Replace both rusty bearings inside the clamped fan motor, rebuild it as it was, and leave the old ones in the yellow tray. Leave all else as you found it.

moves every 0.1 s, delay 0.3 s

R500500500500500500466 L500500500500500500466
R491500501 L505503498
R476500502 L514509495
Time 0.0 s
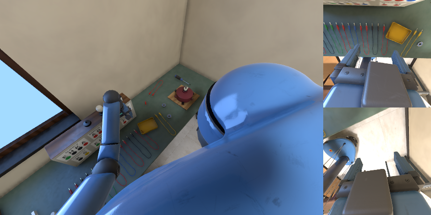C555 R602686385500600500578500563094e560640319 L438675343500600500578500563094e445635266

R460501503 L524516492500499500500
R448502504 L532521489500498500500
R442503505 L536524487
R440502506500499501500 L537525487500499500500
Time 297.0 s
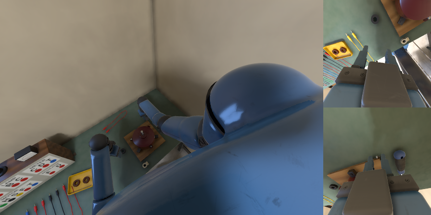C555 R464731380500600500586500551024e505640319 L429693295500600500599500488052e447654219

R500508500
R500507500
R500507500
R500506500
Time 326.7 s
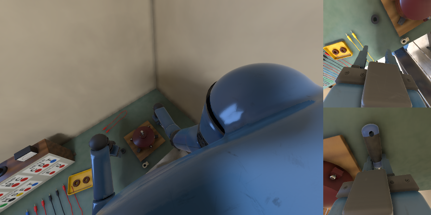C555 R492739372500600500577500564027e521650304 L429693295500600500599500488052e447654219

R499462499500498502500 L521480542502497488500
R498462498502496504500 L522479544502497487500
R496464497505491509500 L522478544501498486500
R491467493508484517500 L522478543499498486500
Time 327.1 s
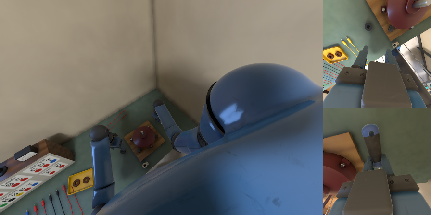C555 R492726373499600501577501564027e523651301 L435688306511599501599489491052e445653229

R488467489511478524500 L523478543497497487500
R486467487513474529500 L523477543497497487500
R485467487514473530500 L523477543499497487500
R485467486514473531500 L523478543500497488500
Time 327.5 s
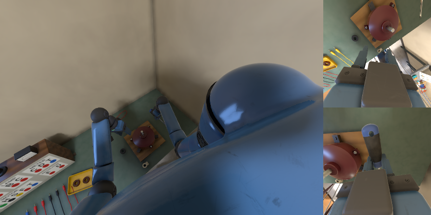C555 R489711370479598507563507577027e528654292 L445678326531595501595469495052e442646247

R486467486514473530500 L522478541500497490500
R489471487513477526500 L522478538500498493500
R492477489509482520500 L522480533500499496500
R496487493505490511500 L520483526
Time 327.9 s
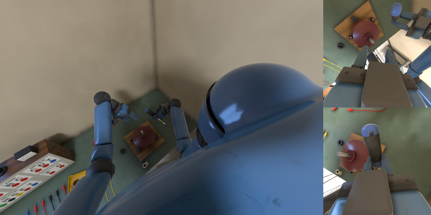C555 R483696364435576508522509597027e532655281 L454668345548588500588452500052e439635266

L515486520
L509492511
R500500499500500500500
hold
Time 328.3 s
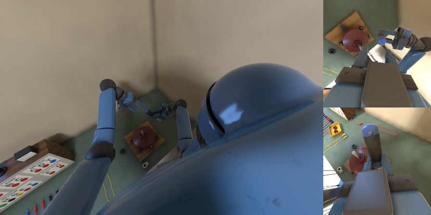C555 R480688360418557499499500600027e533655281 L463660358552585500585448501052e441623278

hold
hold
hold
R500499500 L500500500
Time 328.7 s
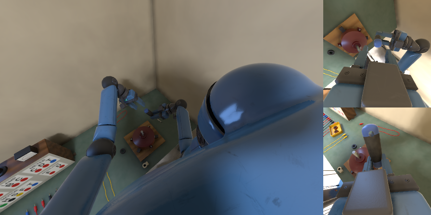C555 R480688360418557499499500600027e533655281 L465659360552585501585448501052e442620281

L500500501
hold
hold
R500500500
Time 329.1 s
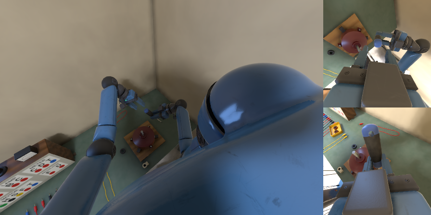C555 R480688360418557499499500600027e533655281 L465659360552585501585448501052e442620281

hold
L504505499
L510513499
L515521499
L518525500
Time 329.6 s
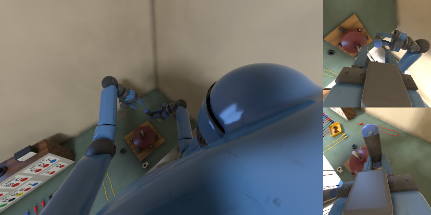C555 R480688360418557499499500600027e533655281 L465659360552585501585448501052e442619281

L519527500
L518528500
L516527500
L515524500
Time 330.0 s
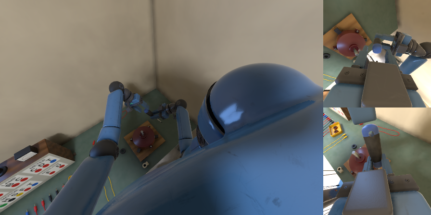C555 R480688360418557499499500600027e533655281 L472669360552585501585448501052e445621280

L512519500
L508513500
L505507500
hold
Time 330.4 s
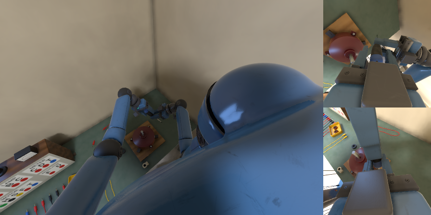C555 R480688360418557499499500600027e533655281 L479681360552585501585448501052e448620281

hold
hold
L500500499500500500468
hold
hold
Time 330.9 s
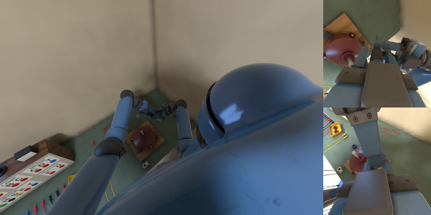C555 R480689360418557499499500600027e533655281 L480683361552585501585448501052e450620281

hold
L500500500
hold
hold
L501500500501501500500
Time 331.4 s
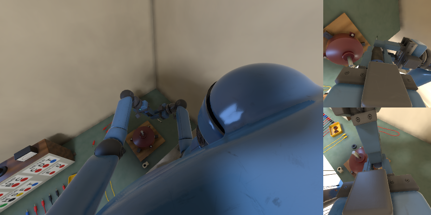C555 R480688360418557500499500600027e533655281 L480683360552585501585448502031e449620281

hold
hold
R500499499499499500525
hold
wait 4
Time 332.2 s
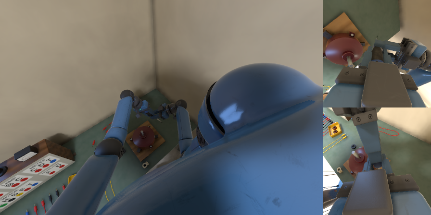C555 R480688360418557500500499600027e533655280 L480683360552585501585448502030e450620281

R501499500
R511493500
R522486499500500499500 L499499500500498501500
R531487498500500493500 L497499499497491505500
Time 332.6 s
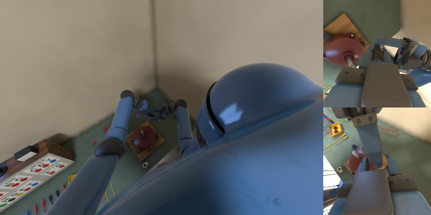C555 R480688360418557499499500600052e533655281 L481684360552585501585448501030e450620281

R536493497500500485500 L494499498494482510500
R541504495499501473500 L491499497492473516500
R547514492499501462500 L488499496491467520500
R550517491499501457500 L487498495490465522500
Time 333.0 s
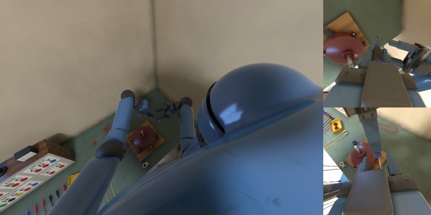C555 R491684360423563500499500600052e533655280 L480684360547588503587453511030e450621280

R550516492499502457500 L488498494490466521500
R542512494499502464500 L490498495492472517500
R531508496500501473500 L492498496494479512500
R517504498500501485500 L496498499497489506500
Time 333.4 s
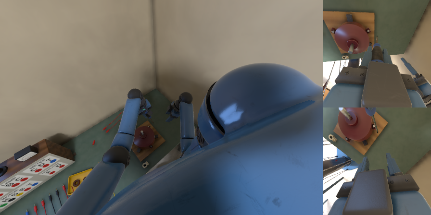C555 R511689357467594500502501600052e533655280 L474683359516599506580483558030e456626276

R505501499500500494500 L499499499499496502500
hold
R500499499
L500501500
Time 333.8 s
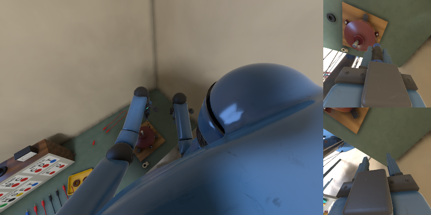C555 R522692355499600500504500600052e533655279 L472683357500600500564500577030e460623278

L500506500500501500500
L499511500
L499512500
L500511501
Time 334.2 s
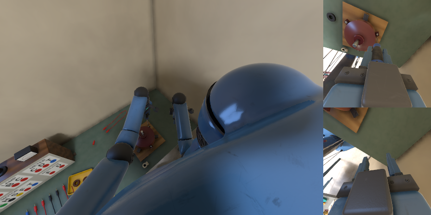C555 R522692355500600500503500600052e533655279 L472683357500600500563500577030e460623278

L500509500
L500507500
R500500500 L500505499500501500500
hold
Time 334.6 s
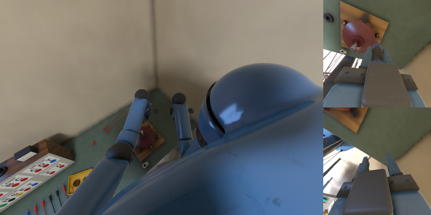C555 R522692355500600500503500600052e533655279 L472688357500600500564500577030e460622278

hold
hold
L499501500
L499498499500498500500
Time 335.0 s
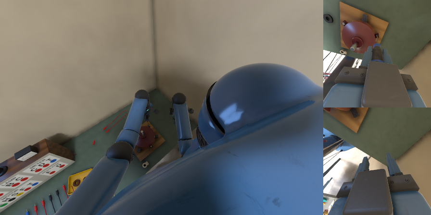C555 R522692356500600500503500600052e533655280 L471689358500600501564500577030e460622279

L499497499500487500500
L500497499500476500500
L500497499500471500500
L500499499500473500500
